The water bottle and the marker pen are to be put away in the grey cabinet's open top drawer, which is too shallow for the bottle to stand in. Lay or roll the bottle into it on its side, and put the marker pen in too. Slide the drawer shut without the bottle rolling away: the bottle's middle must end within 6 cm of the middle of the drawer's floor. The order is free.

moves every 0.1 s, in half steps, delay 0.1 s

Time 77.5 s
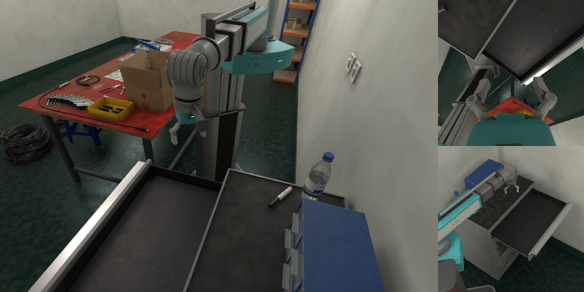C539 R485590373500600500412500452070e494541396

hold
R506500502500498498500
R516500502498496494500
R532498504496490488500
R546498508494486482500
R558496510492482476500
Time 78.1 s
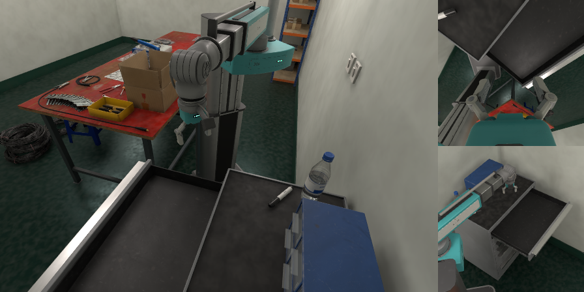C539 R490590373506600498415504448070e495541398

R568492511490480472500
R572490511488478472500
R572486511488478472500
R570484511486478472500
R572480511486478472500
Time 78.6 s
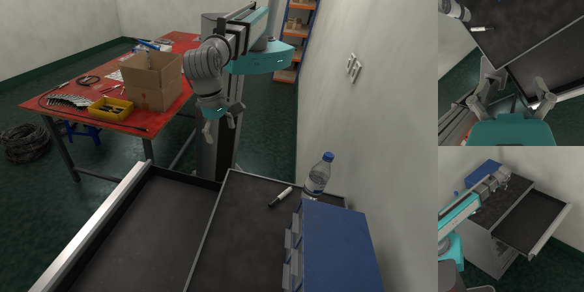C539 R509587376532594492430517431070e501541404

R572478511486478472500
R572476511486478474500
R572474509484480474500
R572472511484478474500
R572470511484478474500
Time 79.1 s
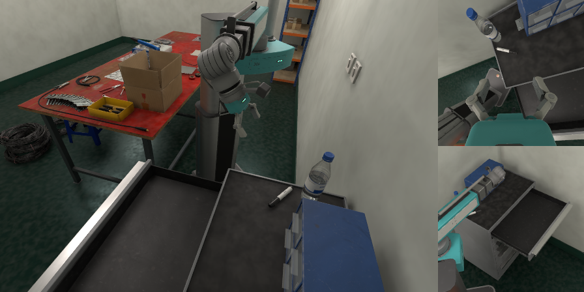C539 R529581379556582488451521416070e508541409

R572468511484478474500
R570466511484480474500
R572464511482480474500
R572464511482478474500
R572462511482478474500
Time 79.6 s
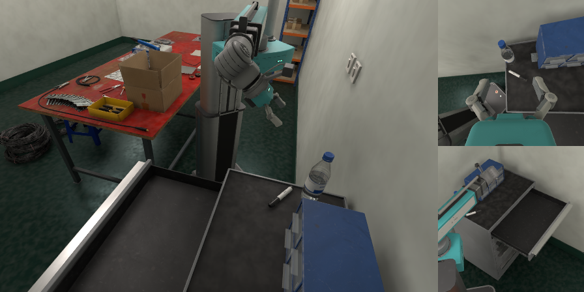C539 R549572382576564489474515405070e516541412

R570462509484480474500
R570462509484480474500
R560466509486482478500
R550470508488486482500
R536476506492490486500
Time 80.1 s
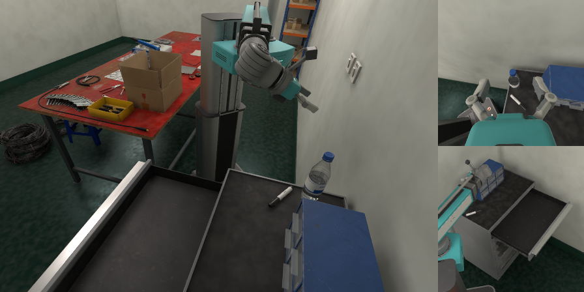C539 R567563385589545496494504400070e526541412

R526484504494492490500
R514490502496496494500
hold
hold
hold
R500502500
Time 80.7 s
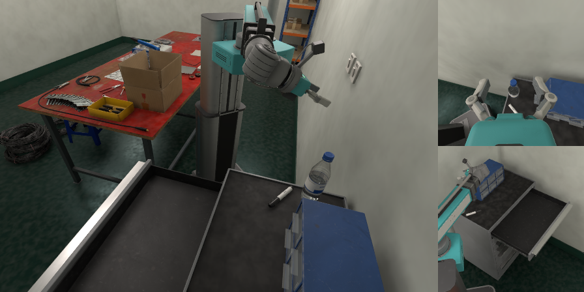C539 R572560386592539499499500400070e530541411

R500508500e500508500
R500516500e500518500
R500524500e500526500
R500530500e500532500
R500538502e500538500
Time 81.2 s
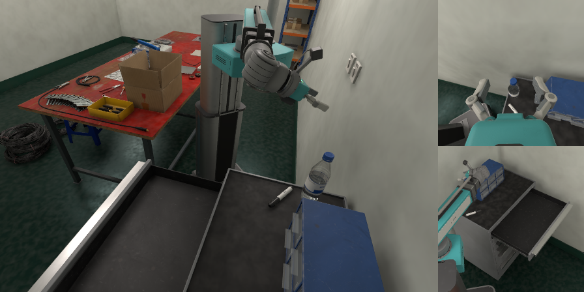C539 R572564386592539499499500400070e530544411

R500546500e502542500
R500552500e502544500
R500554500e502544500
R500552500e502544500
R500550500e502544500
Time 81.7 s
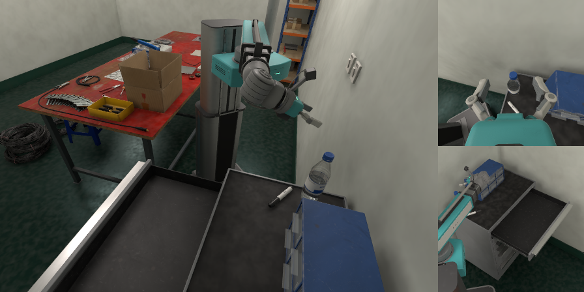C539 R572577386591541499499500400070e530556411

R500550500e500544500
R500552500e502544500
R500550500e500544500
R500548500e500542500
R500550500e500544500
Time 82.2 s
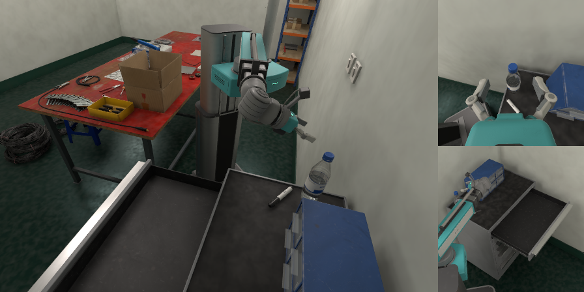C539 R572589386591541499499500400070e530568411

R500550500e500544500
R500550500e500544500
R500550500e500544500
R500550500e500544500
R500550500e500544500
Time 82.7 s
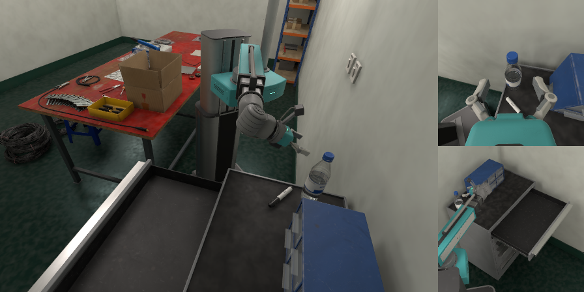C539 R572602386591541499499500400070e530581411

R500550500e500544500
R500550500e500544500
R500548500e500544500
R500550500e500544500
R500548500e500542500
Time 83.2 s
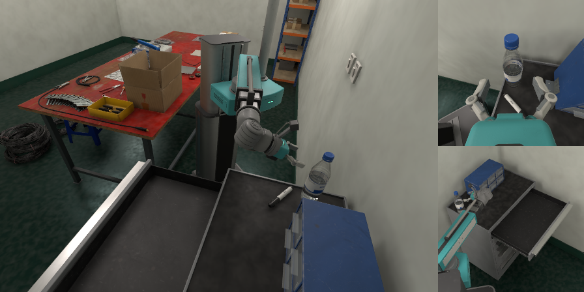C539 R572614386591541499499500400070e530593411

R500548502e500542500
R500548502e500544500
R500550500e500542500
R500550500e500542498
R500550500e500544498
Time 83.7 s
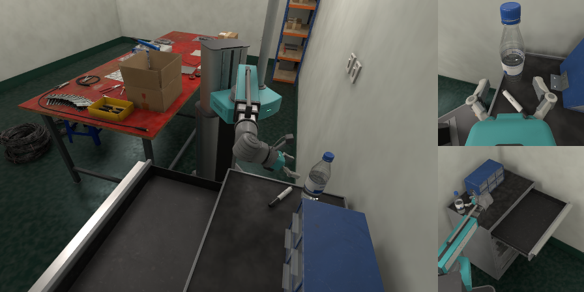C539 R572627386591541499499500400070e530606412

R500548500e500544498
R500544500e498544498
R500538500e498544498
R500528500e498532498
R500516500e498518498
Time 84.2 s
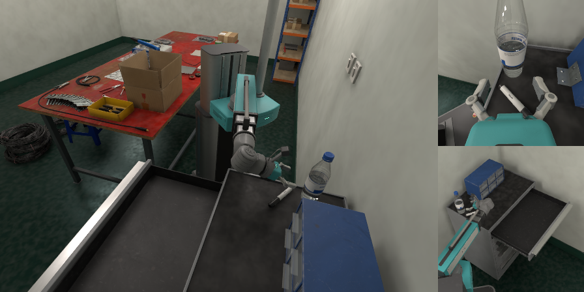C539 R572638386592539499499500400070e530618412

R500508500e500508498
R500502500
hold
hold
R506502498500500502500
R516504496500500504500
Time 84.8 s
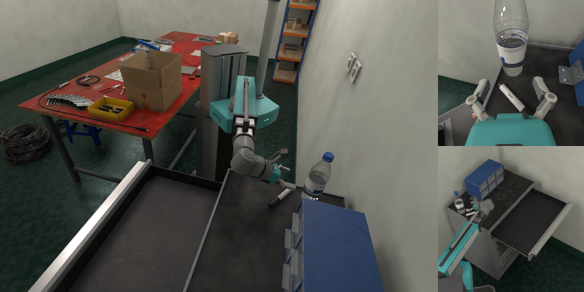C539 R572640386592539499499500400070e530621411

R530506496500500504500
R540508498500500506500
R550508500500500506500
R556506500500500504500
R556502500
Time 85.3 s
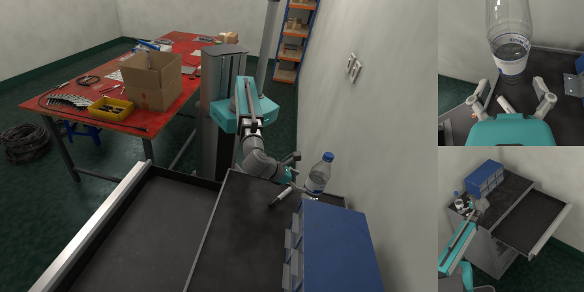C539 R583642385590543499499500400070e538621411

R552500500
R544500500
R536500500
R526500500500500500500
R518500500
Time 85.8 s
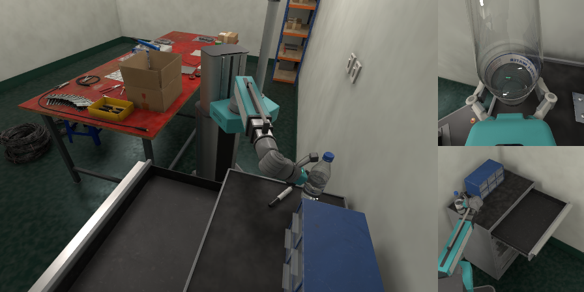C539 R595642385590544499499500400070e549621411

R510500500
hold
hold
R500500500500500500480
hold
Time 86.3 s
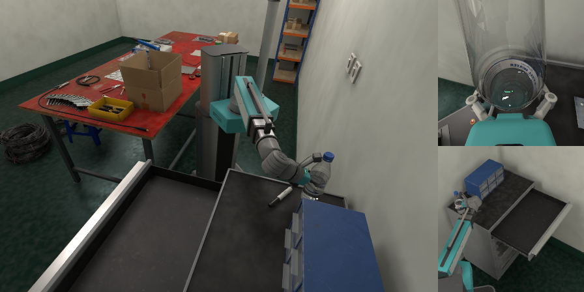C539 R597642385590544499499500400070e551621410

hold
hold
hold
hold
R500500500
